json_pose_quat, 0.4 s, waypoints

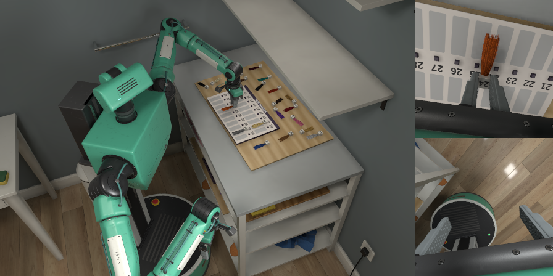R 424 -254 104, 1 -1 -100, -1 -100 1, 110. L 323 532 61, -1 -1 -100, -64 77 0, 17. Base. Camera 689 -875 1389, -24 64 -73, 96 28 -7
{"right": {"position": [0.424, -0.254, 0.104], "rotation": [0.005, 1.000, -0.005, 0.004], "gripper": 0.110}, "left": {"position": [0.323, 0.532, 0.061], "rotation": [0.004, 0.339, -0.941, 0.003], "gripper": 0.017}, "base": [0.000, 0.000, 0.000]}

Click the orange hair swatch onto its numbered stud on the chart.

{"right": {"position": [0.425, -0.254, 0.104]}, "left": {"position": [0.302, 0.543, 0.054], "rotation": [0.008, 0.334, -0.942, 0.005], "gripper": 0.000}}
